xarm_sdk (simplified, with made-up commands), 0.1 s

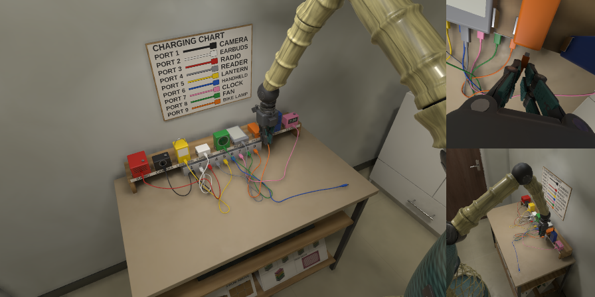R 501 -734 113, -2 3 -100, -82 -57 0, 11. Base. Camera 477 211 852, 18 -74 -64, -98 -19 -5
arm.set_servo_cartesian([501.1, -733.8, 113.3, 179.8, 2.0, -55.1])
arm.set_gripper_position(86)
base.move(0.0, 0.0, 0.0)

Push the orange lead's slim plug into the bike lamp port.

arm.set_servo_cartesian([504.8, -733.3, 115.0, 179.8, 2.0, -55.1])
arm.set_gripper_position(4)
